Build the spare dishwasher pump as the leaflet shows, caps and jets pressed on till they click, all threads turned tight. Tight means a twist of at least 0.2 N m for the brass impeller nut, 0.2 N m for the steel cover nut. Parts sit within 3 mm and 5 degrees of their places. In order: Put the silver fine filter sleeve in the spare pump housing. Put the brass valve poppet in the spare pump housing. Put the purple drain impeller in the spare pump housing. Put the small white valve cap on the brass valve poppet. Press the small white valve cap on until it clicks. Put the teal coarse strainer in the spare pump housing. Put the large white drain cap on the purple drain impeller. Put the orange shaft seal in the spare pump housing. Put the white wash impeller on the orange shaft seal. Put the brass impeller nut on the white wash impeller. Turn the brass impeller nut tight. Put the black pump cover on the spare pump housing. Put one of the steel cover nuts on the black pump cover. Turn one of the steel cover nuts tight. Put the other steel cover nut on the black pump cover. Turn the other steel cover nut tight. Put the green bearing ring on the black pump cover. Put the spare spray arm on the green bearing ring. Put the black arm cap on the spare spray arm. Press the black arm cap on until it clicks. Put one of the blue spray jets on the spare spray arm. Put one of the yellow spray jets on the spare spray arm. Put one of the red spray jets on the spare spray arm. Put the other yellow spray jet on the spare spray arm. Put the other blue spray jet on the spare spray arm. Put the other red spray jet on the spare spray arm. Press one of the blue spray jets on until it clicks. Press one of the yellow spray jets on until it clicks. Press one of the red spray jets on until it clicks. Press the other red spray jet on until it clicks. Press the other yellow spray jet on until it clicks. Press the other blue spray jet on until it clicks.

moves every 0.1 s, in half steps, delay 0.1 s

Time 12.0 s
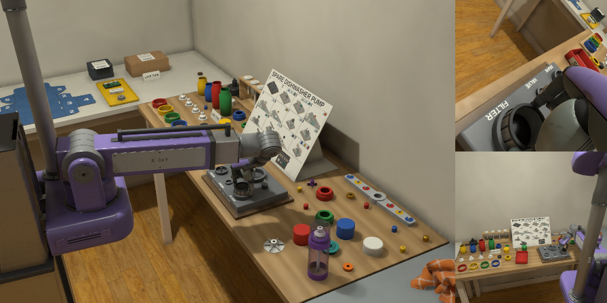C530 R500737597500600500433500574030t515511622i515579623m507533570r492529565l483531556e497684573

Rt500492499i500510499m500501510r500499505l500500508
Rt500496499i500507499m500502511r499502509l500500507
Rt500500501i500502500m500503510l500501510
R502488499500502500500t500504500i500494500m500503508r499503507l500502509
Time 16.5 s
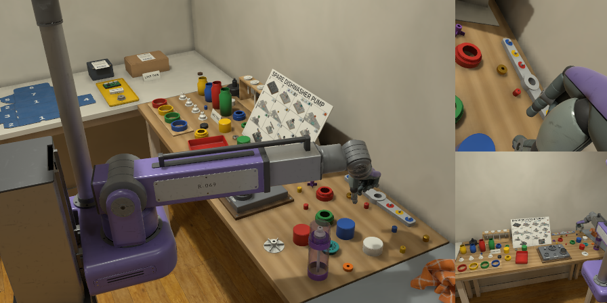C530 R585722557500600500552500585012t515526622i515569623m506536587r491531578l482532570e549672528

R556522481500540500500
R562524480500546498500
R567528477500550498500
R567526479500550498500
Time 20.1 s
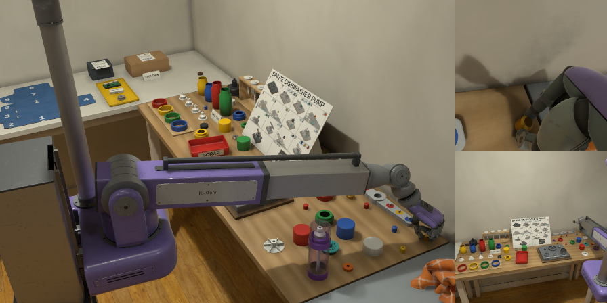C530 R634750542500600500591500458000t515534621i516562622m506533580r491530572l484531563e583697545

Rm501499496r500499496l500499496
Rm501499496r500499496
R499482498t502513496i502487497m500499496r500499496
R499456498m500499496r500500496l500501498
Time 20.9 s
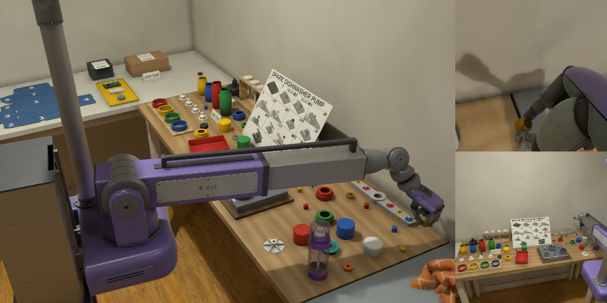C530 R629732544500600500589500455000t515533622i517560622m507532571r492528565l483531556e578681547

R395450550500508500500
R383476556500508500500
R379492557500508500500
R376500560500510502500
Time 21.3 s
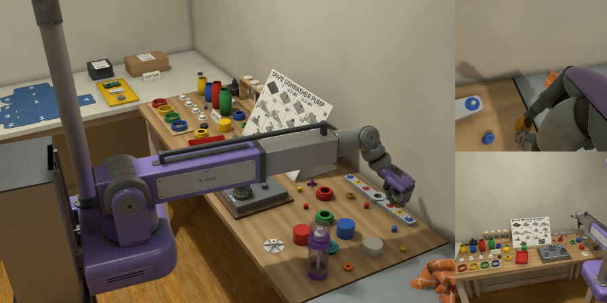C530 R607726555501600500586499450000t515533622i517560622m507533570r492528565l483531556e557676557

R378500559500510502500
R378500559501508502500
R378500559501508502500
R377500558500508502500
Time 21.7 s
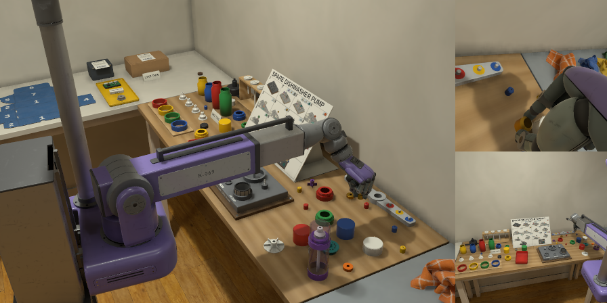C530 R583726567501600500583499444000t515533622i517560622m507533570r492528565l483531556e535676568

R378500559500508502500
R378500559501508502500
R378500559501510502500
R378500559500510500500
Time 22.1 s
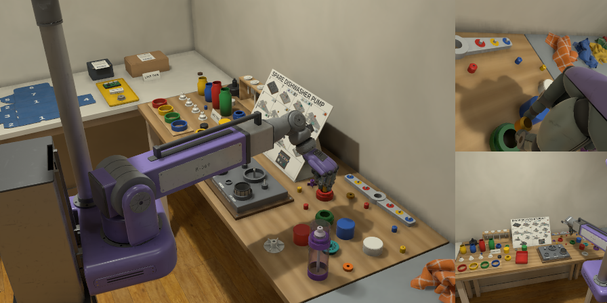C530 R558726580501600500579499439000t515533622i517560622m507533570r492528565l483531556e513676578

R378500559500508502500
R378500559501508502500
R378500559501508502500
R378500559501508502500
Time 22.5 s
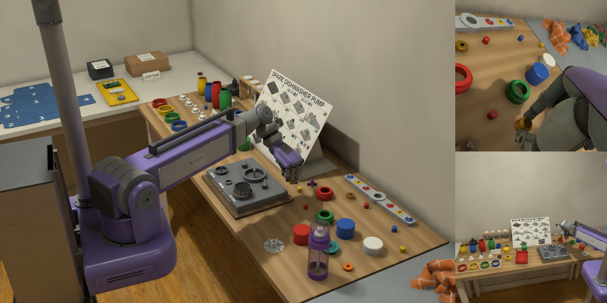C530 R534726592501600500576499435000t515533622i517560622m507533570r492528565l483531556e493676588

R378500561500510502500
R378500559500510502500
R378504559501508502500
R378506559501508502500
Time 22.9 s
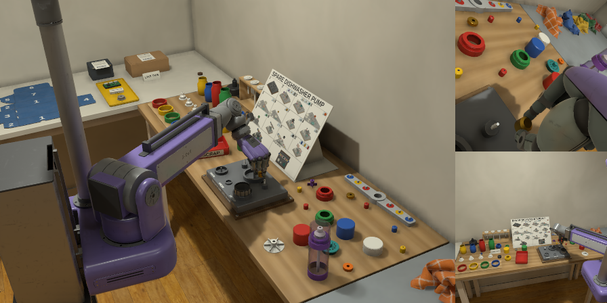C530 R509726604502600499571498430000t515533622i517560622m507533570r492528565l483531556e474676599

R388516555501508502500t503514495m500500499r500501498
R399532549500508502500
R428546534499506504500
R463550518
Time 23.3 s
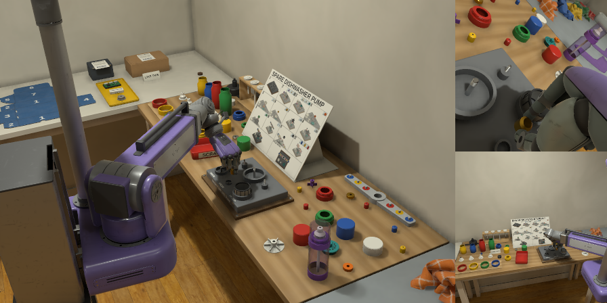C530 R489732614502600499568498426000t516533622i517560622m507533570r492529564l483531556e459681608

R488540505
R500518500
R500504498502500500500
hold
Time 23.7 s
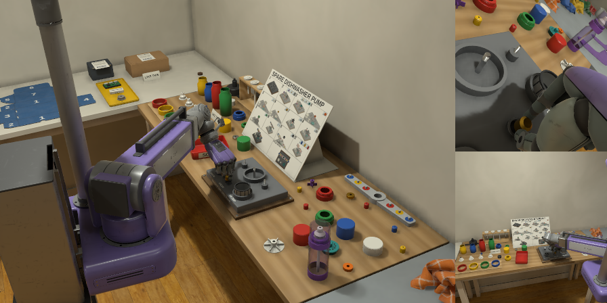C530 R488737615501600499567499426000t516533622i517560622m507533570r492529564l483531556e458685609

hold
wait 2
R502498499
hold
R502498499
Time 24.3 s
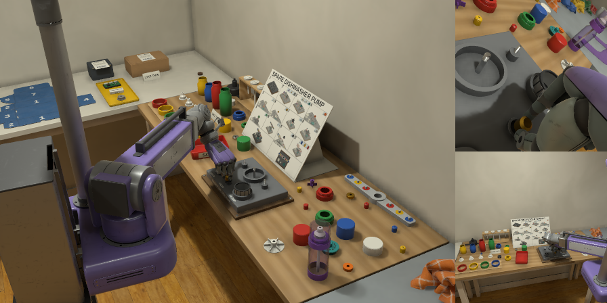C530 R488737615501600500567499426000t516533622i517560622m507533570r492529564l483531556e458685609

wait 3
R500500498
R502502499
R502504499
R500508498500500502500
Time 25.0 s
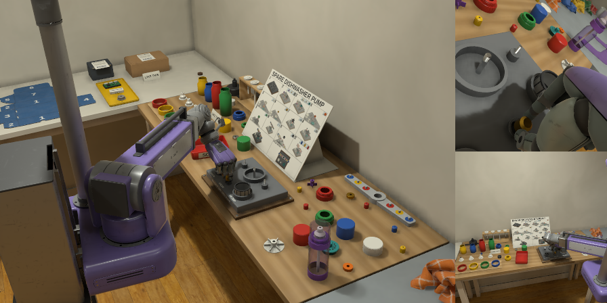C530 R488738615501600500567499426000t516533622i517560622m507533570r492529564l483531556e459685609

R500510498
R500510498
R500506498
hold
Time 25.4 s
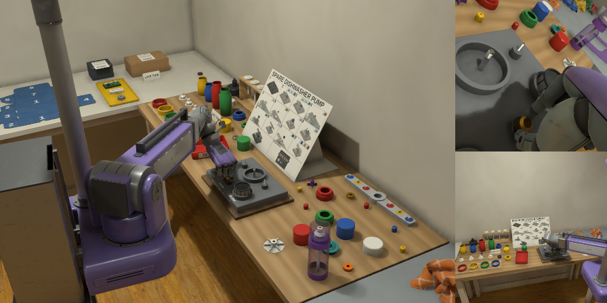C530 R488740615500600499567500426000t516533622i517560622m507533570r492529564l483531556e459687609

R500500498
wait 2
Rt501508498i500494499r500500499
Rt500501500i500501500r500500501l501500500
Rt500499500r499500500l499500500
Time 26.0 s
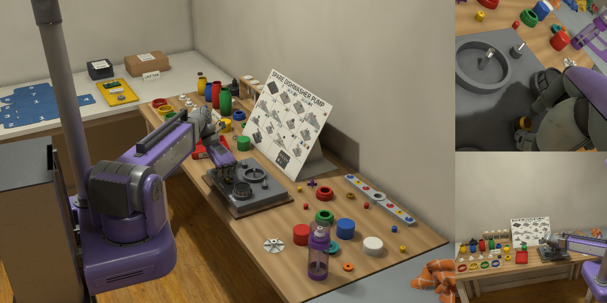C530 R488740615500600499567500426000t516532622i516561622m507533570r492529565l483531556e459687609

Rr500500499l499500500
Rt500499500i500501500r500500499l500500501
Rt500499500l501500500
Rt500495500i499505501m500500501r500500501l501500501
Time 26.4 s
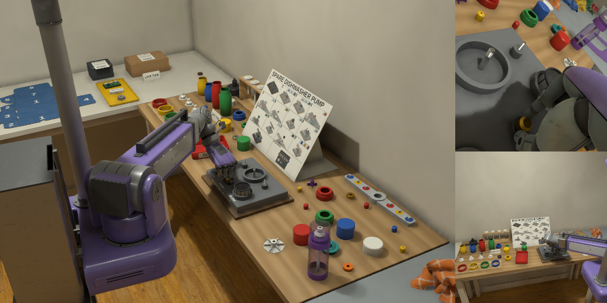C530 R488740615500600499567500426001t515531622i516563622m507533570r492529564l482531556e459687609

Rt500492500i499508501m500501508r500500505l500500506
Rt500492499m500501506r500501510l500500507
Rt500498500i500503500m499502511l500501510
Rt500501500m499502506r499502506l500501507
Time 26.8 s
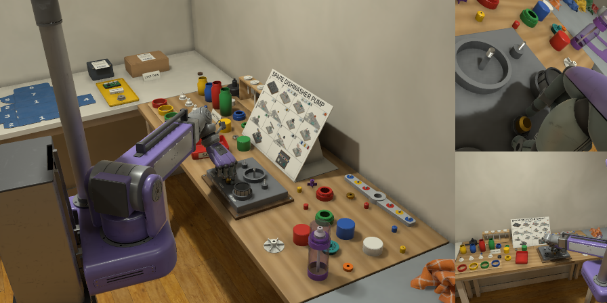C530 R488740615500600499567500426013t515524622i516570623m507534577r492530573l483531563e459687609

R500484498t500504500i500498500m499503505r499502504l500501506
R500456498i499498500m500501503l500501502
R500424498500492500500m500501503r500500502l500501502
R500398498500480500500r500500501l500500502
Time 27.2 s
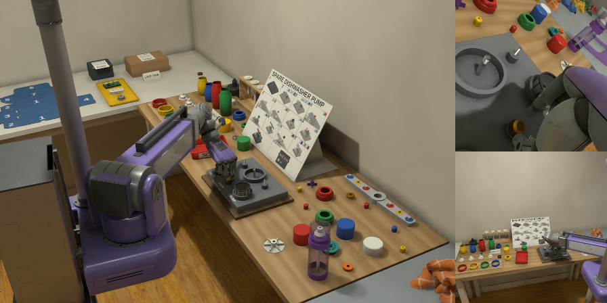C530 R488732615500600499569500427009t515527622i515568623m506536583r491531577l482532568e459680609

R499378498500468500500m500501502l500500502
R499368498500464498500m500500503
R504364499500462498500l500500501
R516368502500462500500
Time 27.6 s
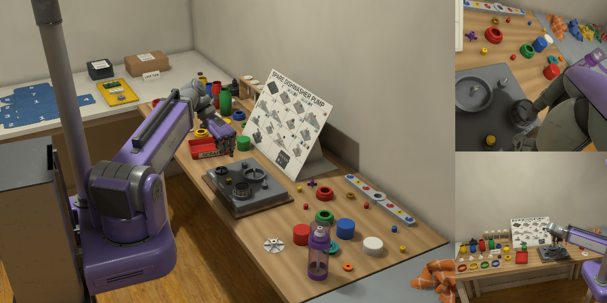C530 R488706615500600500584500446009t515527622i515568623m506536587r491531578l482532570e455660603

R539380508500462500500
R570396517500462500500
R599426526500462498500
R620458532500462498500
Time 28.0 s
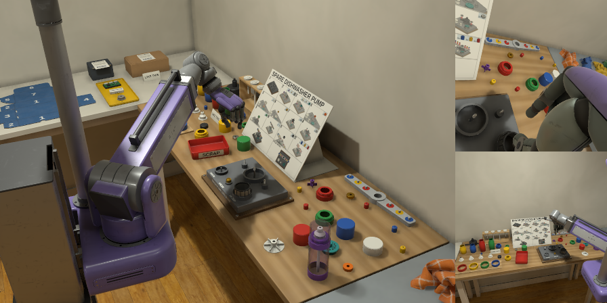C530 R501685619500600499595500470009t515527622i515568623m506536587r491531578l482532570e464643601

R629482530500462498500
R635494527500462498500
R637498521502460499500
R637498513502460499500
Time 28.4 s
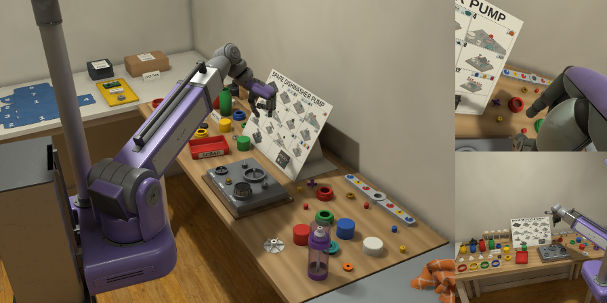C530 R527683625499600499600501496009t515527622i515568623m506536587r491531578l482532570e486640602

R638502499502462499500
R637508486501462496500
R620534480501462496500
R594572480502462499500
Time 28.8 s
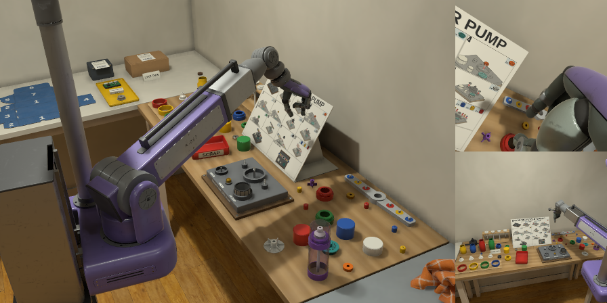C530 R553686623500600499597501523009t515527622i515568623m506536587r491531578l482532570e510642596

R562608484502462499500
R534626488502462499500
R514634493500462498500
R503634495502462499500
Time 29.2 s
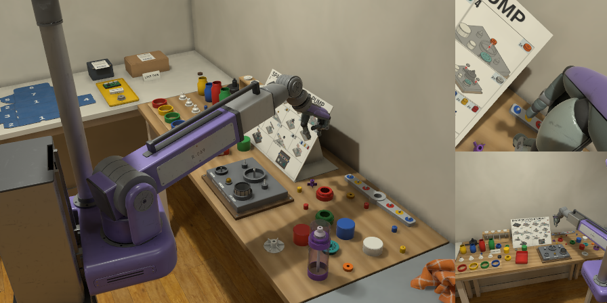C530 R562710622500600499588501548009t515527622i515568623m506536587r491531578l482532570e520662589

R499632496502464499500
R499622496502468500500
R499600496500478500500
R501576496
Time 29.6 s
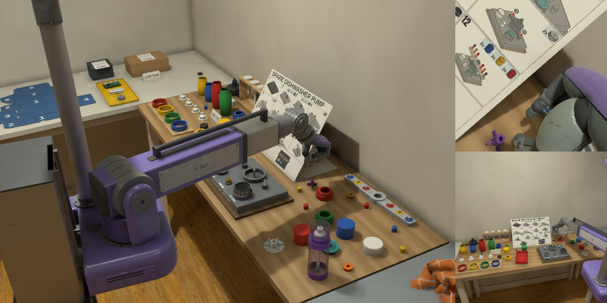C530 R562735621500600500575500566009t515527622i515568623m506536587r491531578l482532570e524683585

R499544498
R499518498
hold
hold
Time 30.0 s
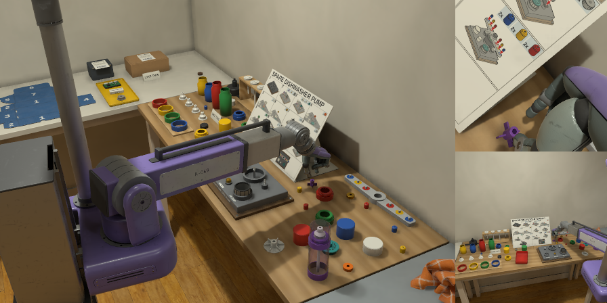C530 R562741621500600500575500567009t515527622i515568623m506536587r491531578l482532570e524688585

hold
hold
hold
R499496498
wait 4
R499500498
R499514498
R499528496t499501500i500497500
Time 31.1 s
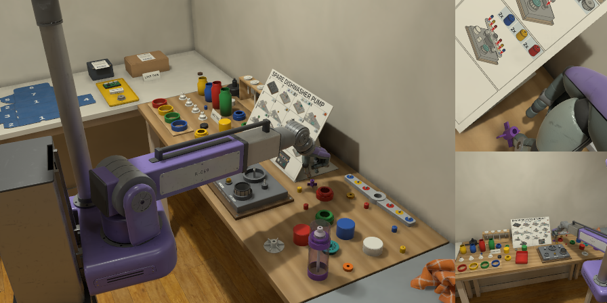C530 R562742621500600500575500567009t515527622i515568623m506536587r491531578l482532570e524689585

R497534495t500504500i501494499
R497532495
R499518498t500504500
Rt500504500i500502500
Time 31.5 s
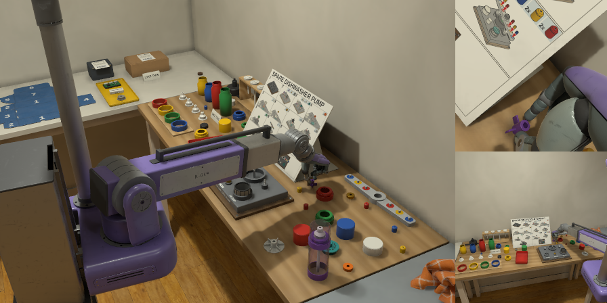C530 R562748621500600500575500567002t515531622i516562622m506536587r491531578l482532570e524694585

Rt500504500
R499498498t500504500
Rt499504500i499503501
Rt499504500i499504501
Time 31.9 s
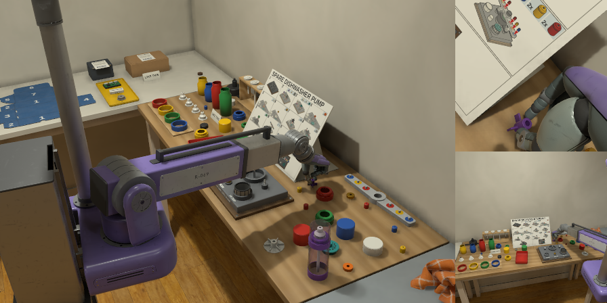C530 R562748621500600500575500567000t515536622i516565622m506536587r491531578l482532570e524694585

Rt500504500i500506500
Rt500504500i500504500
Rt500504500
Rt500504500
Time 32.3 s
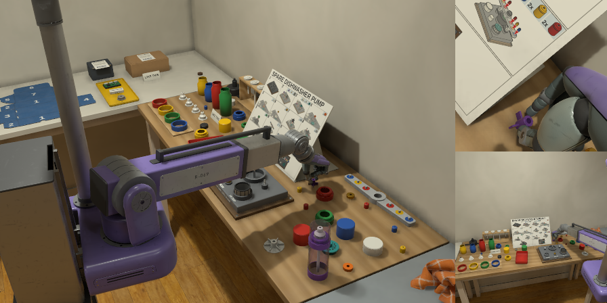C530 R562748621500600500575500567000t515539622i515570623m506536587r491531578l482532570e524694585

Rt500504500
Rt500501499
Rt501506497i501495500m500499497r500499498l501500499
Rt500504499i500499500m500499499r500500499l500500501
Ri500497500
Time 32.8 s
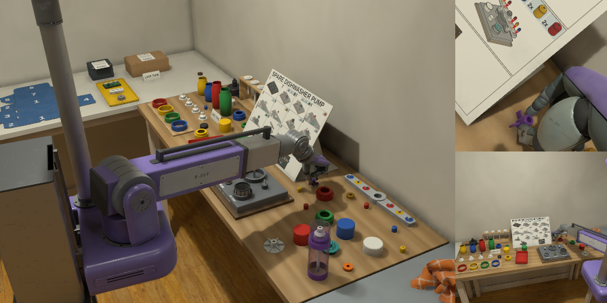C530 R562748621500600500575500567000t516541622i516568623m506537587r491531578l482532569e524694585

Rt500501499
Rt501507497i501492499m500499497r500499497l501500498
Rt501511495i501489498m500498496r500499496l502499496
Rm500498496r500499496
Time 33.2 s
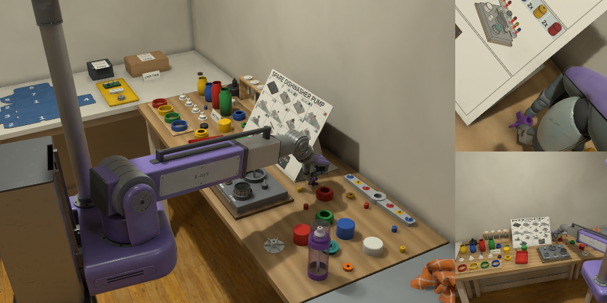C530 R562748621500600500575500567000t516541622i516566623m506536585r491531576l482531568e524694585

Rm500498496r500499496l502500496
Rt500511496m500498496r500499496l502500496
Rm501498496r500499496l501499496
Ri501491498m501498496r500499496l501499496
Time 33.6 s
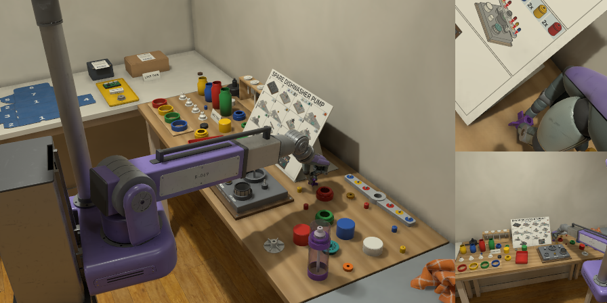C530 R562748621500600500575500567000t516542621i515565623m506535582r492530572l484531563e524694585

R499480498500502500500t500513494i502488497m500499496r500499496l500500497
R499452498t500514494i502487497m500499496r500499496l500500497
R499416498500508500500m500499496r500499496
R500388498500516500500m500499496r500500496l500501498
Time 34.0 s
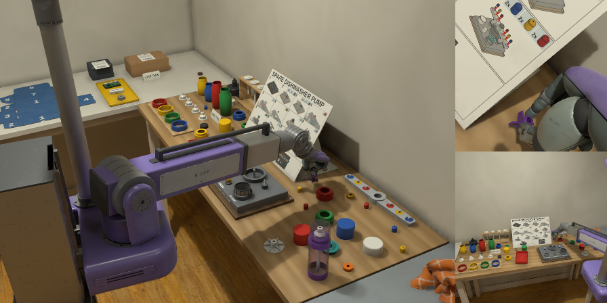C530 R562740621500600499576500565000t516542621i515565622m506535580r492528568l483530559e523687585

R500370498500522500500
R499366498500524500500m500499496r500500496
R497364497500524500500t500512495m500499496
R494364499500524498500
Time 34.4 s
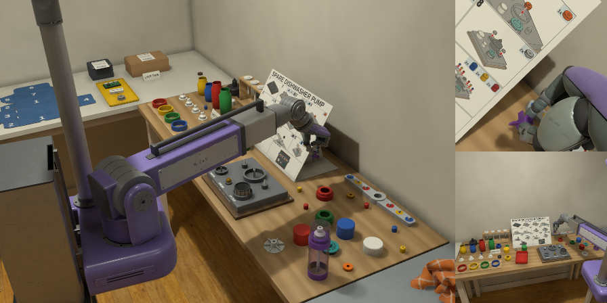C530 R562713621500600500586500552000t516542621i515565622m506534576r492528565l483531557e520665588

R475368502500526500500m501499496l501500500
R451380507500526500500
R419408511500524500500m500499496
R392438513500524500500
